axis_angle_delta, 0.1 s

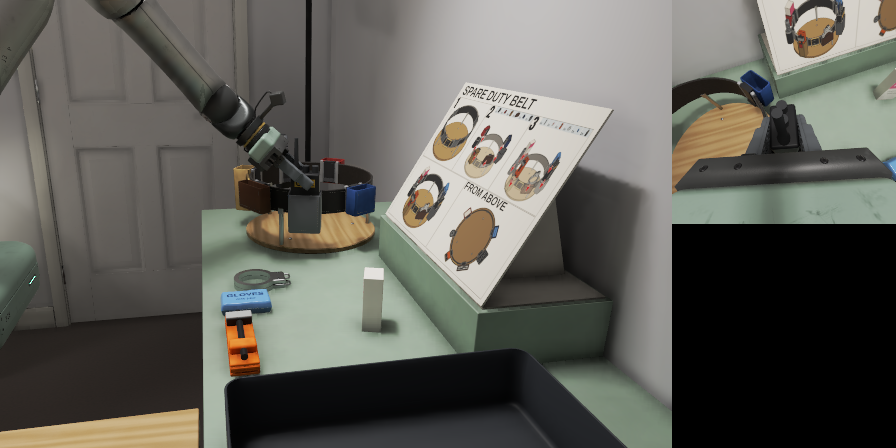R 643 176 165, 74 -18 -65, -26 -96 -3, 34. Camera 448 -888 434, 22 92 -32, 97 -23 2

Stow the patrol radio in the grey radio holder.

position: 0.0 0.0 -0.1; gripper: 4.8
